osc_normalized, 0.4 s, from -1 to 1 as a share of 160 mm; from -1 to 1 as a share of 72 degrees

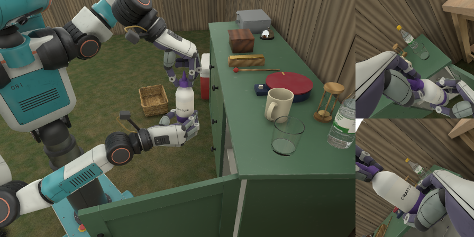R 456 296 915, -26 96 4, 96 26 2, 38, tips 15 17 122, 21 71 123, 4 70 123, -13 70 119, -28 67 108. L 454 293 1024, 5 0 -100, -71 -70 -3, 22, tips 14 -28 123, 24 -64 123, 6 -65 123, -9 -31 78, -18 -32 70. Camera 867 -84 1335, -61 50 -61, 68 73 -7

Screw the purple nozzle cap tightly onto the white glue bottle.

[0.000, 0.000, 0.000, 0.000, 0.000, 0.000, 0.49, 0.000, 0.000, 0.000, 0.000, 0.000, 0.000, 0.000, 0.000, 0.000, 0.000, 0.000, 0.000, 0.000, 0.000, 0.000, 0.000, 0.000, 0.000, 0.000, 0.000, 0.000, 0.89, 0.014, -0.141, -0.043, -0.005, 0.009, -0.009, 0.000, 0.030, -0.019, 0.000, 0.009, -0.031, 0.012, 0.010, -0.038]
